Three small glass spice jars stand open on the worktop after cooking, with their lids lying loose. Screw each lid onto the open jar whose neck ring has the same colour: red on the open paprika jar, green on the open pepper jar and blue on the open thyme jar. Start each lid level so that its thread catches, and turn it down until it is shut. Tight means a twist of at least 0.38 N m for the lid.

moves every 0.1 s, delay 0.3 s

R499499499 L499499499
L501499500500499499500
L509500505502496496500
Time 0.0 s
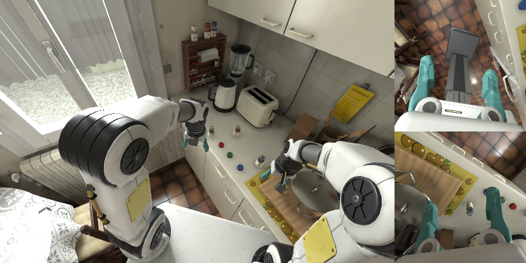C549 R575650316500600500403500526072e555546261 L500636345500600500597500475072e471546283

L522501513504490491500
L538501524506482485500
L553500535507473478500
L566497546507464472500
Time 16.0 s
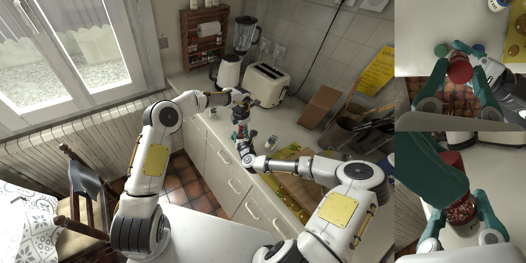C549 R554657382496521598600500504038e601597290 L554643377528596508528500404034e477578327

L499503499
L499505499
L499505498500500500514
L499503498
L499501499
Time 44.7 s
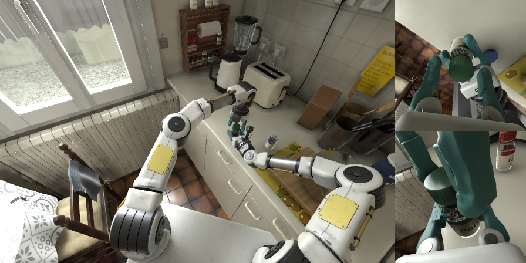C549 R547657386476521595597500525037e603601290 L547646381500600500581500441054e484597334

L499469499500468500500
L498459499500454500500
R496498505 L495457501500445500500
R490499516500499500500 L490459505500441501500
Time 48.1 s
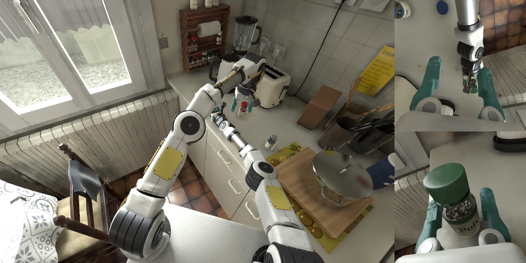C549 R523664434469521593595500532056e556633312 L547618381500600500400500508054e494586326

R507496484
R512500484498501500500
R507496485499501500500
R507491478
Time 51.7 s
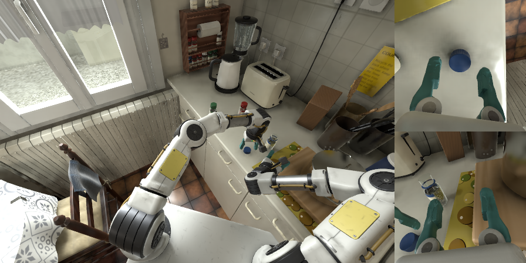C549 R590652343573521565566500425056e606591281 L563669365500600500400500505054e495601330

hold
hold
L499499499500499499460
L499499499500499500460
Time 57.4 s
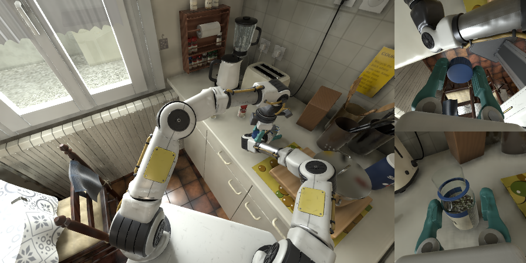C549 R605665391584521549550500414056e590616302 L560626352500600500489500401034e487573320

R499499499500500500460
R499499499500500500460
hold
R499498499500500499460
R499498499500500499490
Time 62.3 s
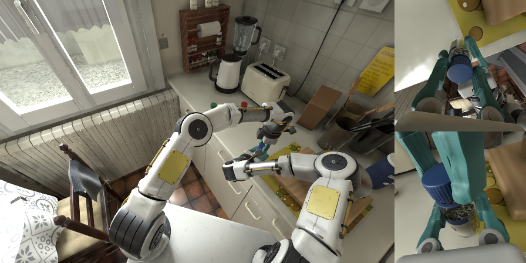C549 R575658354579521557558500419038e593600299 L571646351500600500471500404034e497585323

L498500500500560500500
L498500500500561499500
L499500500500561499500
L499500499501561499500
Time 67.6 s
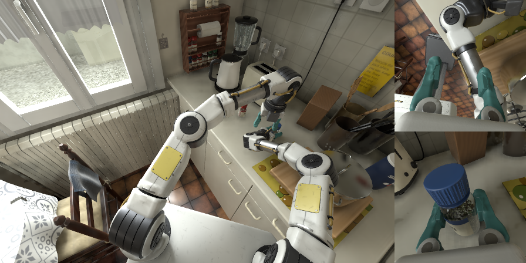C549 R606665391584521550551500414040e587610305 L566618357500600500597500474054e496586324

hold
R499499499
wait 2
R488494492 L494499504
R476487485 L489499510
R467479481 L486499513
R464472480 L486499512
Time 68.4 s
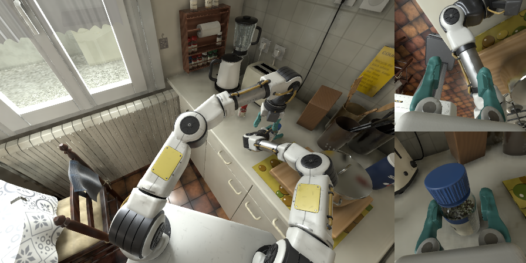C549 R606665391584521550551500414055e587610305 L566618357500600500597500474054e496587324

R468462482 L491499508
R475455485
R483456489 L499499499
R488463492
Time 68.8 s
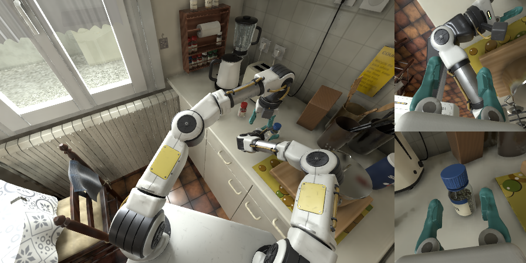C549 R594656384584521550551500414055e588600303 L562618362500600500597500474054e494587326

R492477496
R493484497
hold
R493490497499501500500
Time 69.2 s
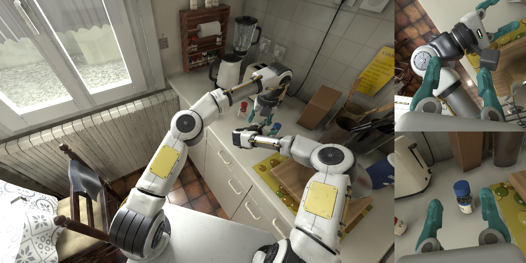C549 R589643381584521550551500414055e588593301 L562617362501600500596499474053e494586326

hold
hold
R493491497 L497498500
L492485500
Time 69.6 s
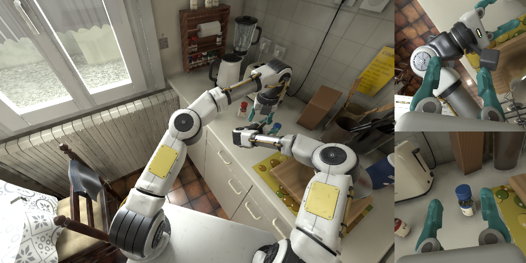C549 R589642381584520550551501414055e588592300 L561615362503600500596497473053e493585326

L481476499
L469472497
L457480497e459480504
L449488498
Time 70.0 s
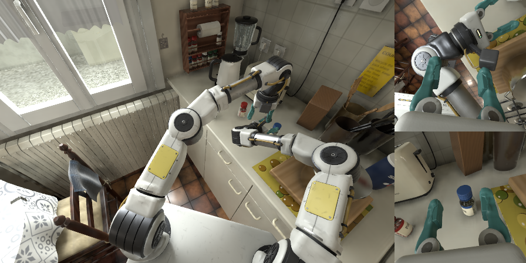C549 R587640380584520550551500414055e587591300 L558610362501600500596499473054e491583325

L451494498
L460495497499500501500
L476497497
L490498498
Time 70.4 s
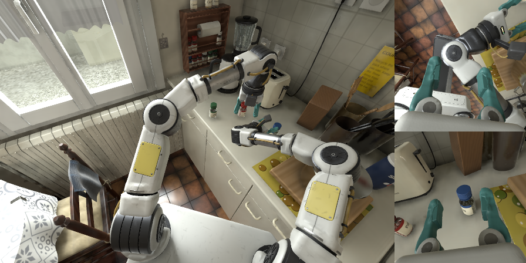C549 R587639380584521549551500414055e588591300 L541604361501600501597499474054e473576327

hold
hold
hold
hold
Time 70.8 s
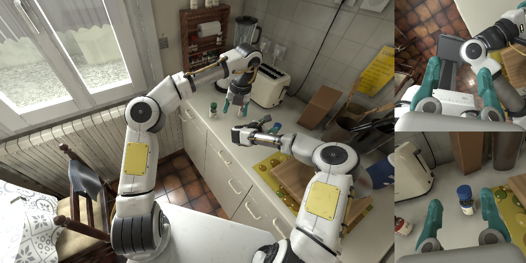C549 R587639380584521549550500414055e588591300 L535604361500600500597500474054e468575326

hold
hold
hold
hold
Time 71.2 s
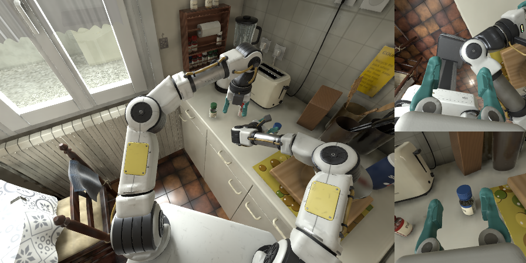C549 R587639380584521549550500414055e588591300 L535604361500600500597500474054e468575326

hold
hold
hold
hold
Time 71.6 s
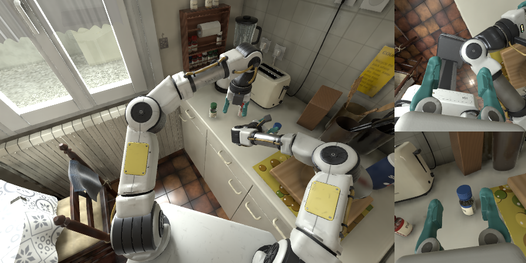C549 R587639380584521549550500414055e588591300 L535604361500600500597500474054e468575326

done
